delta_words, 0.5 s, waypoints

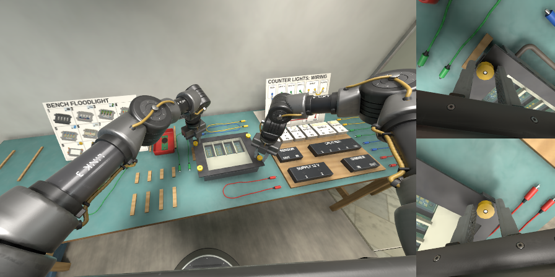R 248 592 421, 0 100 0, 83 0 -56, 31. L -67 592 512, 0 100 -1, 81 0 58, 31. Base. Camera 1532, 0 74 67, 100 0 0

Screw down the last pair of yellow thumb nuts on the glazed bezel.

R right 0 ccw 68 L right 0 ccw 68 B500500500
